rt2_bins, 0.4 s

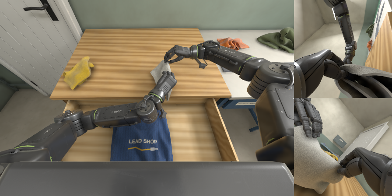R 602 -107 241, 3 70 -72, 2 72 70, 3, tips 12 31 105, 18 46 107, 4 47 106, -11 39 102, -23 40 92. L 475 -99 253, 89 -13 -44, -24 68 -69, 2, tips 13 -29 105, 17 -45 106, 2 -43 107, -11 -39 103, -23 -40 92. Base. Head 0 57. Camera 124 -1 637, 54 0 -84, 0 -100 0

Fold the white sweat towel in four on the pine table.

0 128 126 127 129 129 128 255 128 128 128 128 128 128 128 128 128 128 128 128 128 128 128 128 126 127 128 128 128 255 128 128 128 128 128 128 128 128 128 128 128 128 128 128 128 128 128 128 128 128
